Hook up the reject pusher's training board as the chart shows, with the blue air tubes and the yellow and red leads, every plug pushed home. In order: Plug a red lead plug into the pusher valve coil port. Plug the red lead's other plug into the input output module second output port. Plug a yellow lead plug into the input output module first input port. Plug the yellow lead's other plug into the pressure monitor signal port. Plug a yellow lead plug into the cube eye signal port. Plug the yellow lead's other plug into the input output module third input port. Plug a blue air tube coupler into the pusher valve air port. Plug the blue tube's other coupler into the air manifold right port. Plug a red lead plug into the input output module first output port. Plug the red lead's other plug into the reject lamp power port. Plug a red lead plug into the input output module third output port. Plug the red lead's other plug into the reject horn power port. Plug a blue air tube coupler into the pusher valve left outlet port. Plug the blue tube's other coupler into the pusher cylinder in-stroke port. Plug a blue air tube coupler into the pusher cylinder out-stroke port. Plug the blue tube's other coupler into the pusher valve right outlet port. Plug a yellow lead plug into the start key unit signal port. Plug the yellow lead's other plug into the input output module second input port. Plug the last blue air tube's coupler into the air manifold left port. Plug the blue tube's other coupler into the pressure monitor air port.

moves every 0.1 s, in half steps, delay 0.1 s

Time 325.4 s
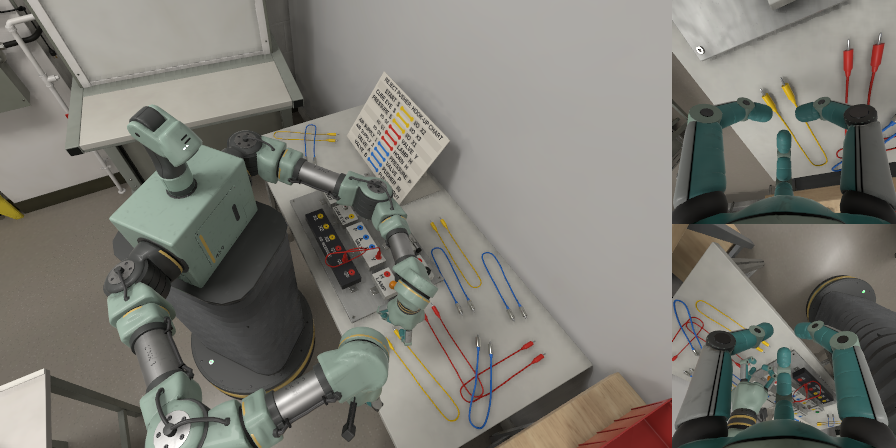C555 R509704288500600500427500569029t500477647i519511647m481511647e444654263 L544746335500600501581500559029t500522633i520489632m481489632e524690403

L498582502e485546494
L496566503e486538492
L498546502e489528494
L498532502
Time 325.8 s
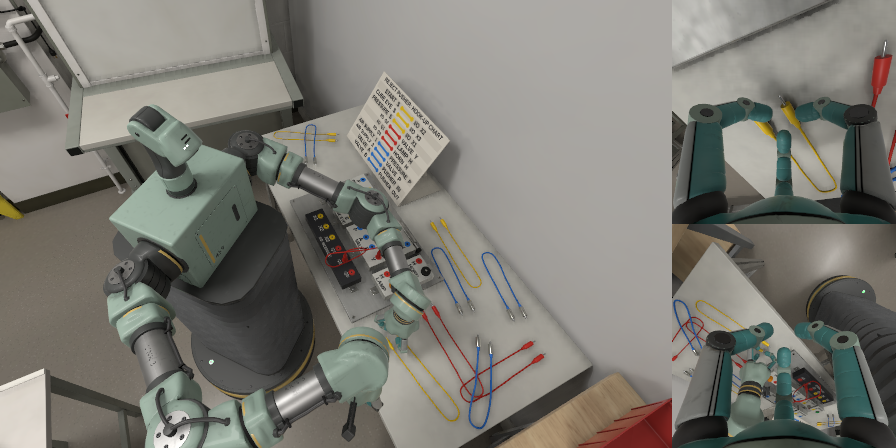C555 R509704288500600500427500569029t500477647i519511647m481511647e444654263 L543761335500600501581500559029t500522633i520489632m481489632e522699402

hold
L498506502
hold
R500498502 Lt500497501i497502501m503502501
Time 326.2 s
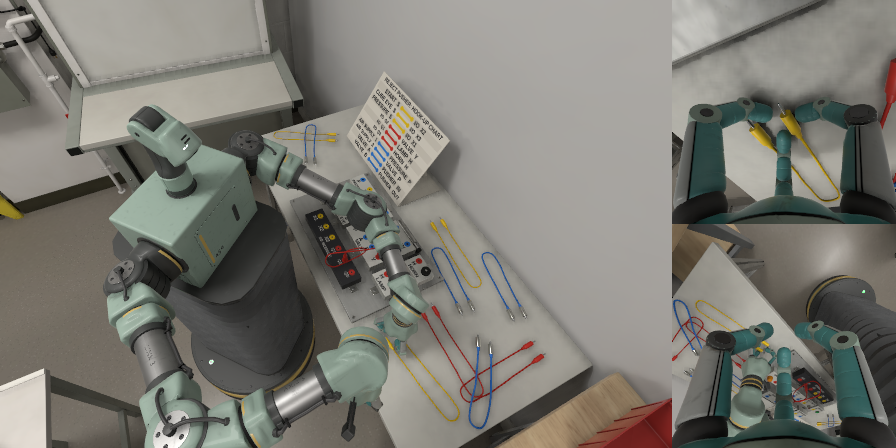C555 R509704288500600500427500569029t500477647i519511647m481511647e444654263 L544765335500600500581500559029t500522632i519489632m481489632e521701402

Lt500496501i496502501m504502501
hold
Lt500497500i496502500m504502500
Lt500497500i496502500m504502500
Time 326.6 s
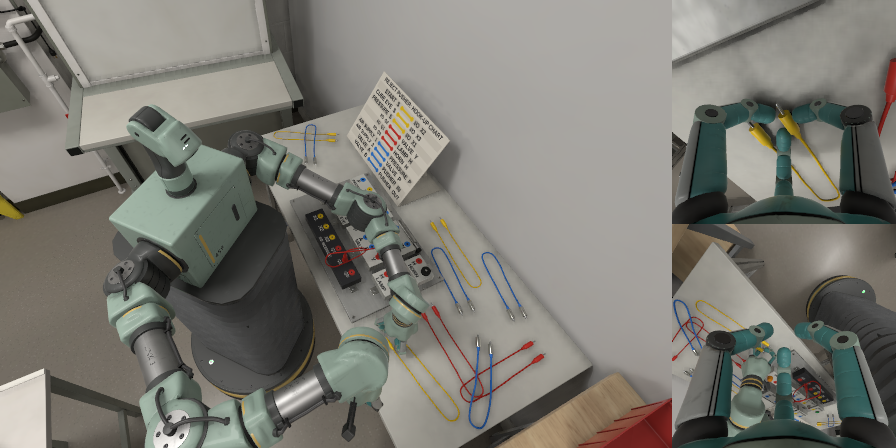C555 R509704288500600500427500568029t500477647i519511647m481511647e444654263 L544765335500600500581500559021t500518632i516491632m484491632e521701402

Lt500496500i496502500m504503500
Lt500501500i500501500m500501500
Lt500498498i497502497m503502497
Lt500495497i493505495m507504495
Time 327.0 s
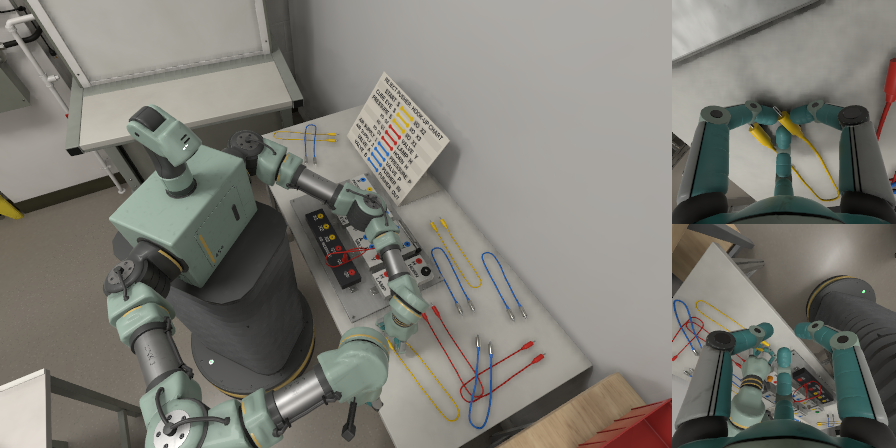C555 R509704288500600500427500569029t500477647i519511647m481511647e444654263 L544765335500600500581500559015t500516632i513492632m487492632e521701402

L497504505t500493496i491506494m509505494
Lm506505496
Lm504505498
Li494506496
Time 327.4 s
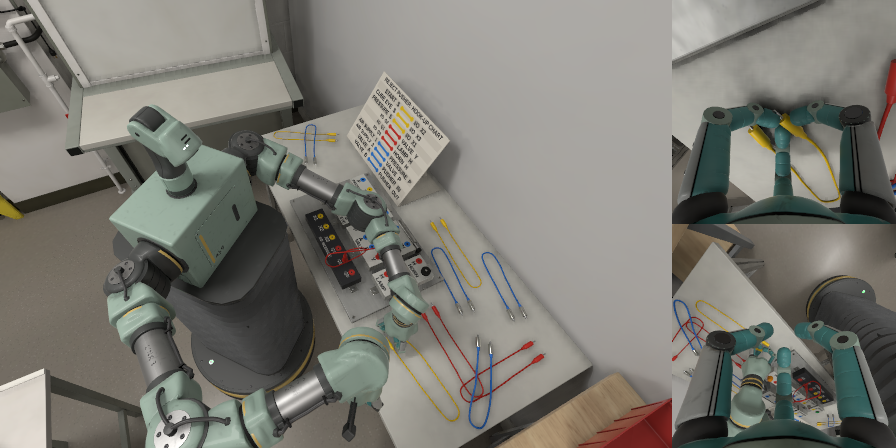C555 R509704288500600500427500568029t500477647i519511647m481511647e444654263 L544765335500600500581500559010t500516630i510493630m492493629e521701402

hold
hold
L496496503
L496490503t500493497i495507495m503505497
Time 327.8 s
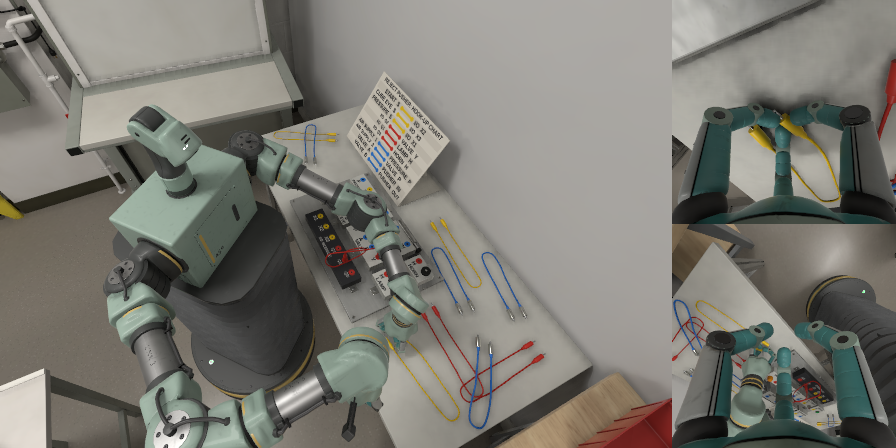C555 R509704288500600500427500569029t500477647i519511647m481511647e444654263 L544765335500600500581500559010t500516631i510493630m491494630e521701402

L496480503
L498470502t500494497i496507496m501504498
R498498502502504500500 L498454502i498506497m500503499
R502500502508510499500 L500442500t500494497i498506498
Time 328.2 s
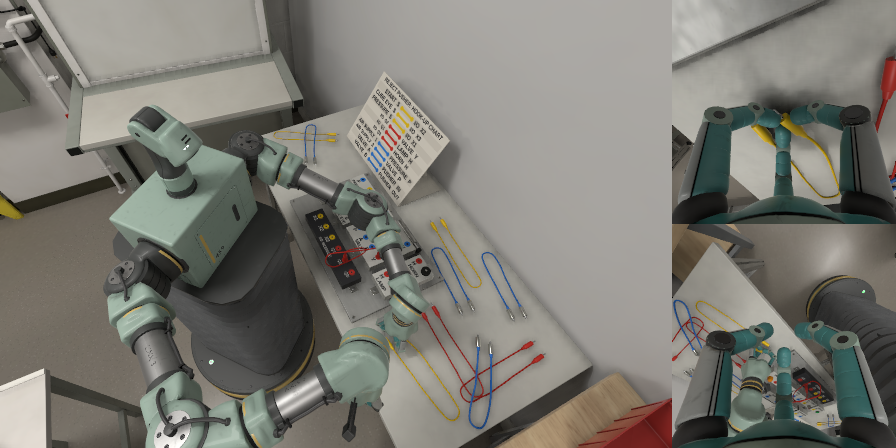C555 R509704287500600500427500569029t500477647i519511647m481511647e444654263 L543762335500600501581500559010t500516632i510493630m491494630e521700402

R510504498519530495500 L501438494496504501500
R520508497533548492500 L502446489496512501500m500503499
R526514496545566492500 L505456483492522499500
R532516495552572495500 L505464481490530500500
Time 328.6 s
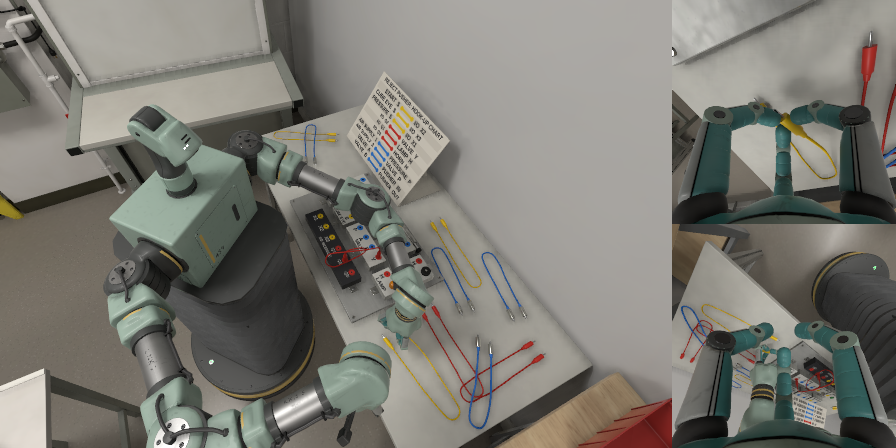C555 R512705287504599512440493580029t500477647i519511647m481511647e443657261 L544753333500600499583501556011t500516632i511494631m491494630e523695402

R532520497557574500500 L506470479486536498500
R534520496560574504500 L505474481486542498500
R535522500561572510500 L507476481483544497500t500493496i498506497m499503500
R535524500564570516500 L505478481483546497500
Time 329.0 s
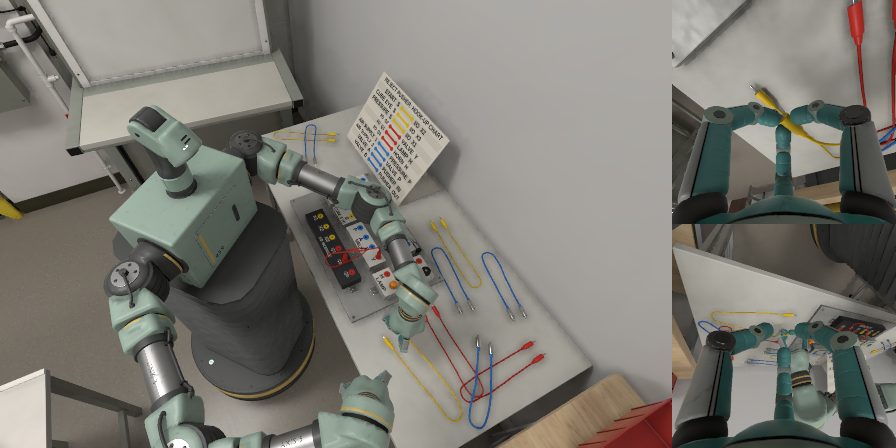C555 R518708287514591539478464591029t500477647i519511647m481511647e441670258 L545749329499600492593504537011t500516632i511494631m491494630e523692402

R537526502565566521500 L507480481481548495500
R537530504567562525500 L507480481481550493500
R540532509568556527500 L506482479480552491500
R540536511568552531500 L506482479480554491500
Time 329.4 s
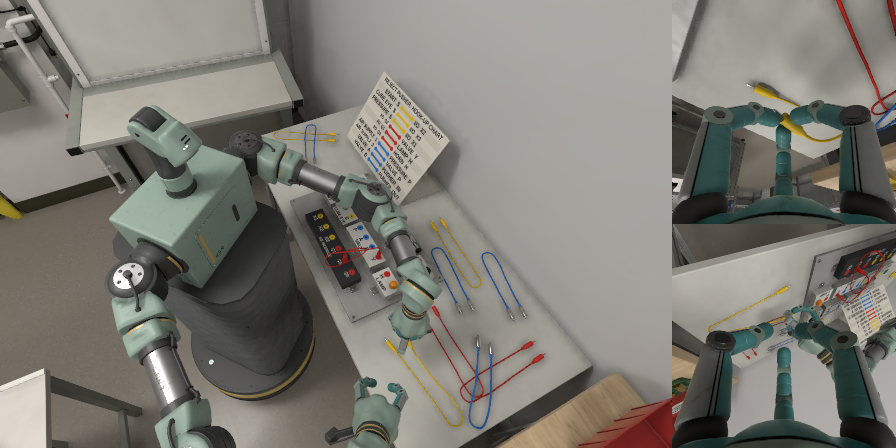C555 R524712288524574563516433572029t500477647i519511647m481511647e441682258 L546746325498598482599503510011t500516632i511494631m490494631e524691403

R543538517569548535500 L505484479480556489500
R546544521567544537500 L506484479477556486500
R552552530565536538500 L506486479477558484500
R553560538559530535500 L506486479477556482500t500492495m499504500
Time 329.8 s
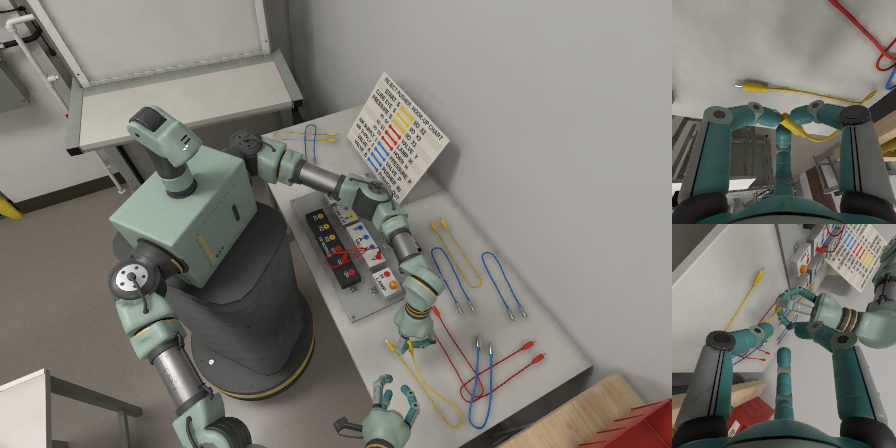C555 R532719290531550581547418533029t500477647i519511647m481511647e445693262 L548744321497596471597496478011t500516632i511494631m490494631e524691404

R551564548545520527500 L507488481479550483500
R546564555527512516500 L504490485482540487500
R535556553 L501492492488526490500
R524542547 L499494496493516493500
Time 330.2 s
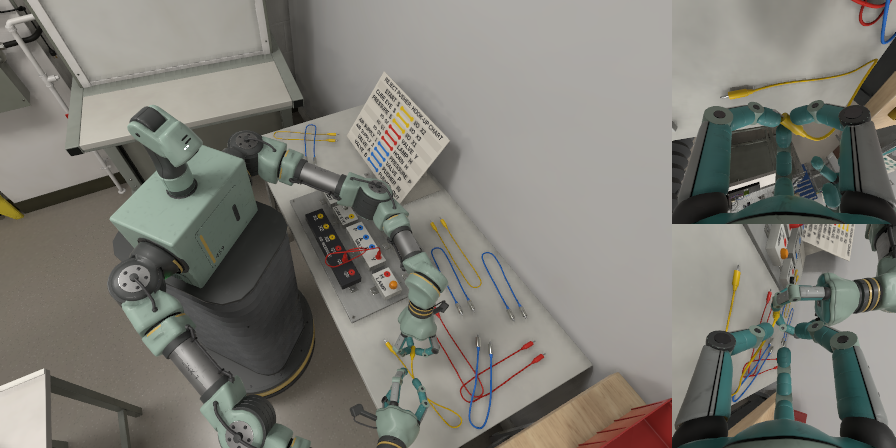C555 R541729297534534588561421507029t500477647i519511647m481511647e455702272 L549742317496592461587484453011t500516632i511494631m490494631e524692406

R510526533500502500500
R501512520
hold
hold
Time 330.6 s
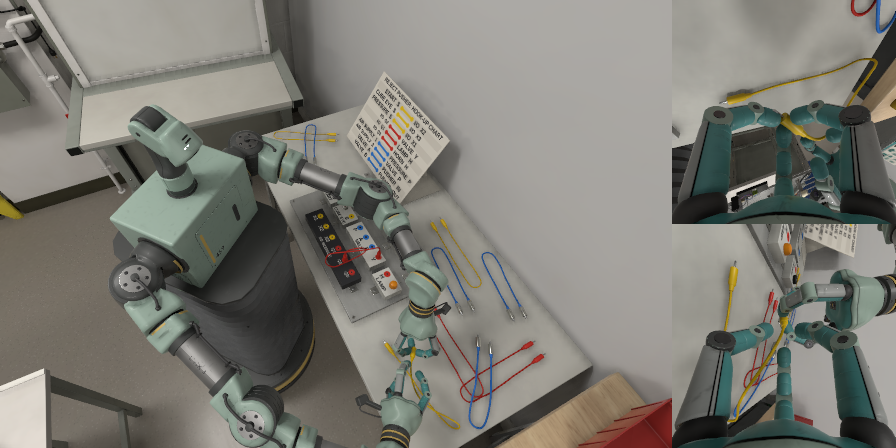C555 R544734302535533588561421506029t500477647i519511647m481511647e458705277 L549742316496591460584481449011t500516632i511494631m490494631e524693406

hold
hold
hold
R493494507
R491494510
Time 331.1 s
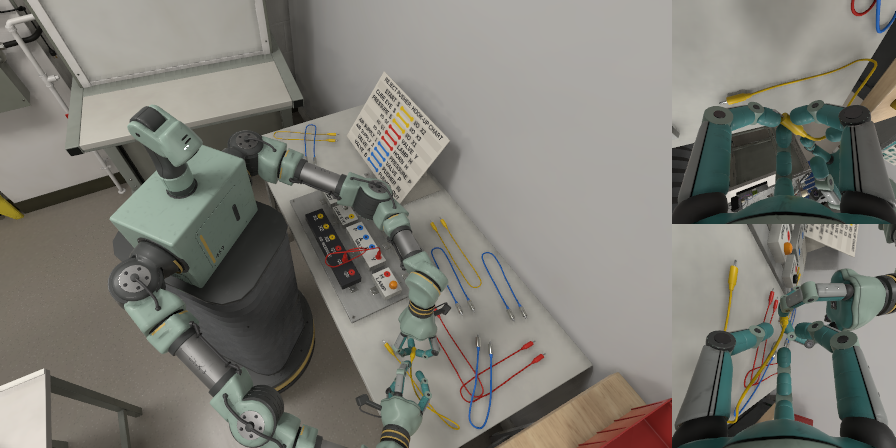C555 R544734302535533587561421506029t500477647i519511647m481511647e458705277 L549742316496591459584481449011t500516632i511494631m490494631e524693406

hold
hold
hold
R501502516
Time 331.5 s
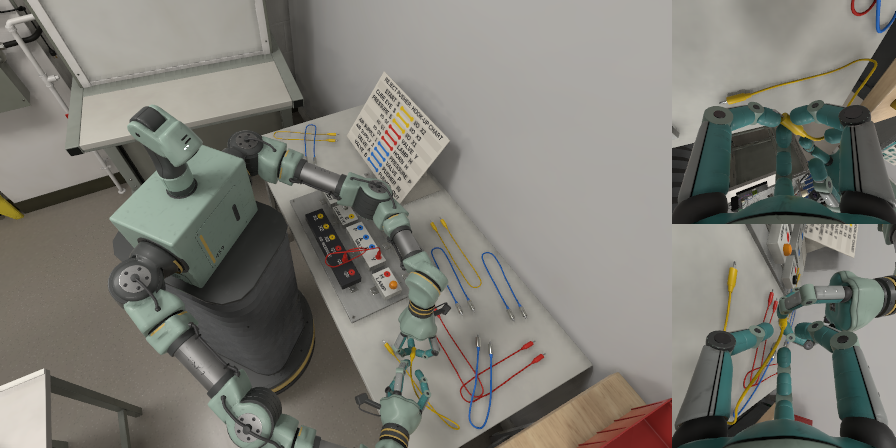C555 R544734303535534587561421506029t500477647i519511647m481511647e457705276 L549742316496591460584481449011t500516632i511494631m490494631e524693406

R507508527502498500500
R513512540
R514514546
R512512545
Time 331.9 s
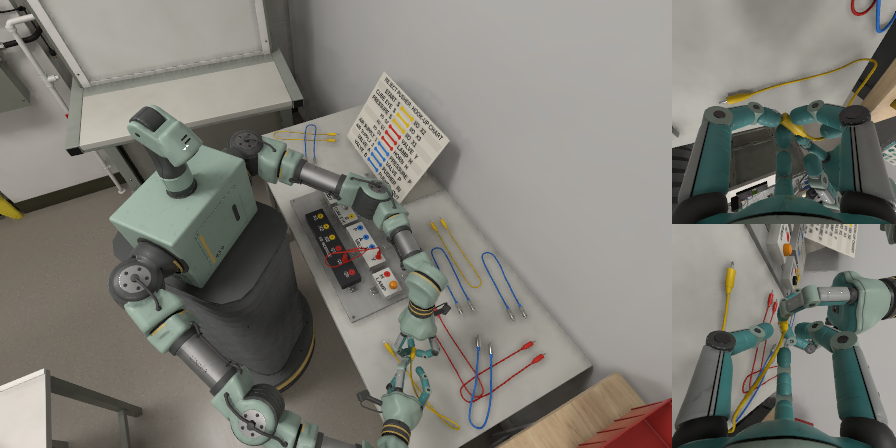C555 R545736305534533588561421505029t500477647i519511647m481511647e459706279 L549742316496591460584481449011t500516632i511494631m490494631e524693406

R506508535
R502502522
R498498513
hold
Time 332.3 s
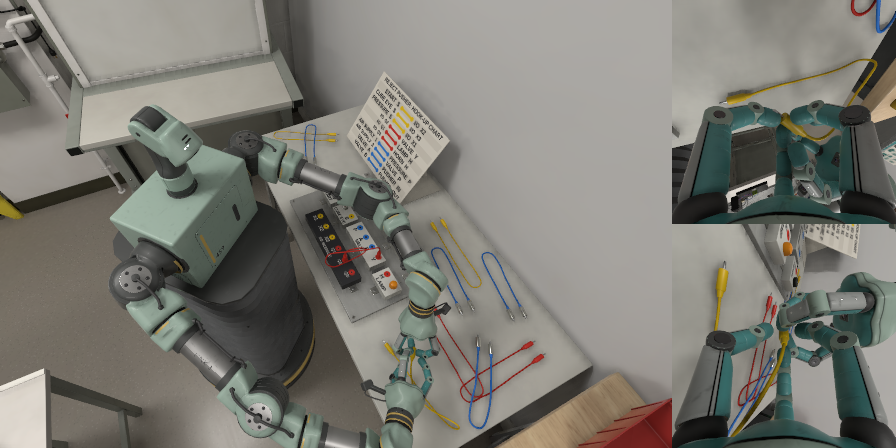C555 R548738311534533588561421506029t500477647i519511647m481511647e461708282 L549742316496591460584481449011t500516632i511493631m490494631e524693406

Rt500505500i496498500m503498500 Lt500493495
Rt500511500i490494500m509495500 Li497507496m500505498
Rt500507497i491494496m509495496 Lt500492494i496508495m502506497
Rt500503500i498498500m502500500
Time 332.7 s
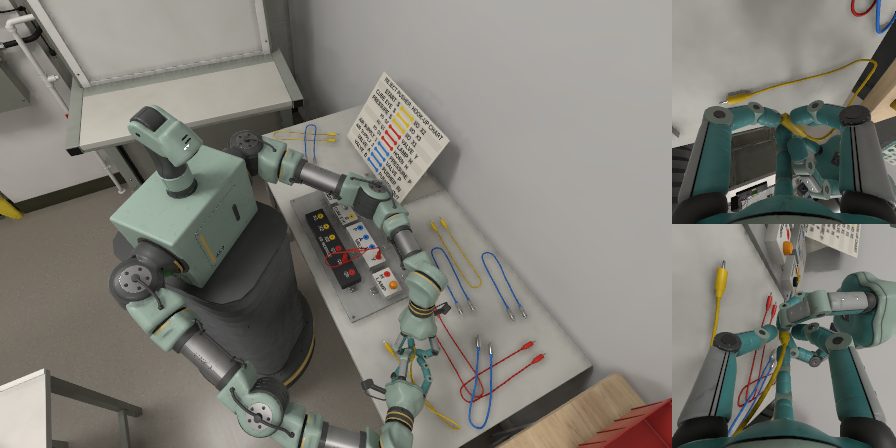C555 R548738311534533588561421505016t500485647i514508647m485508646e461708282 L549742316496591459584481449011t500516631i511494631m490494631e525693406

Rt500501500i498499499m501500500 Lt500493495i499505498m498504500
Rt500510496i488493494m511494495
Rt500518491i478488486m521488487
Rt500520488i475486482m524486483 Lt500492495
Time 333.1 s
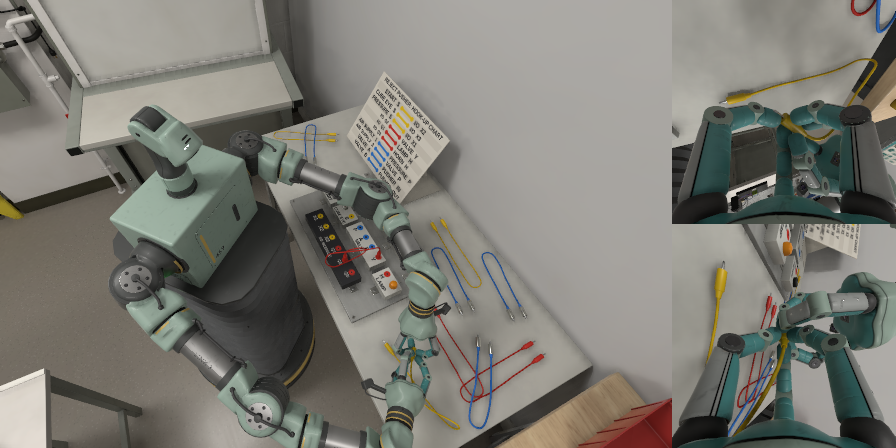C555 R548738312534533588561421506008t500488645i510506645m489506645e461708282 L549742316496591459584481449011t500516631i511494631m490494631e524693406

Rm523487482
Ri476486481
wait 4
R494496501
hold
hold
